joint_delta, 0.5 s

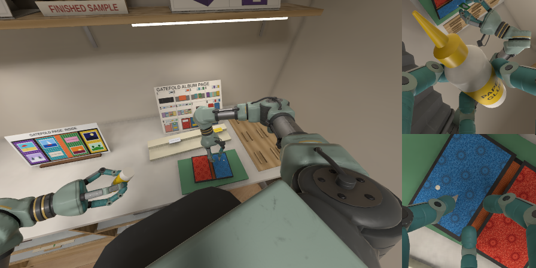R joints 67 45 -91 95 126 -116 16, 391 -283 73, -41 -10 -91, 24 95 -21, 36, tips 0 -25 147, 23 13 146, -23 13 147. L joints 12 37 -6 126 128 -91 -114, 359 107 257, 4 -94 -34, 99 0 12, 35, tips 0 34 146, 18 -11 144, -17 -13 144. Torso joints 493. Base. Head -29 49. Camera 94 -37 686, 58 -32 -75, -48 -88 0

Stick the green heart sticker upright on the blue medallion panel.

R481555551561470547445501i499500500m500500500 L500500500501500500500485t500471487i496516494m506521492 B500500500
